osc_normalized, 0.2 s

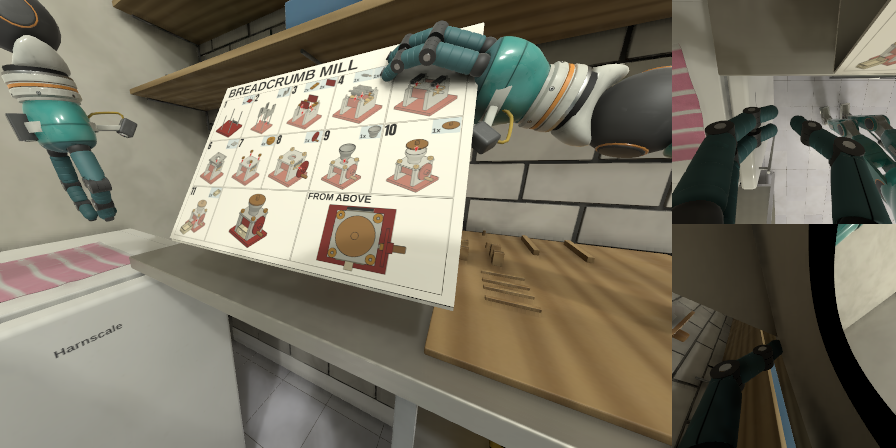R 518 55 301, 9 95 29, -83 -9 55, 0, tips 0 -8 144, 12 4 146, -12 6 147. L 410 480 124, 14 -4 -99, -24 -97 0, 13, tips 0 16 145, 12 -15 147, -12 -15 146. Base. Head 18 14. Camera 197 29 186, 92 30 -24, 31 -95 0

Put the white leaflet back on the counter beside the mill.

[0.056, 0.284, -0.017, 0.000, 0.000, 0.000, 1.00, 0.000, 0.000, 0.000, 0.000, 0.000, 0.000, 0.000, -0.006, -0.007, 0.000, 0.000, 0.000, 0.000, 0.000, 0.000, 0.79, 0.000, 0.000, 0.000, 0.000, 0.000, 0.000, 0.000, 0.000, 0.000, 0.000, 0.000, 0.000, 0.000, 0.000]
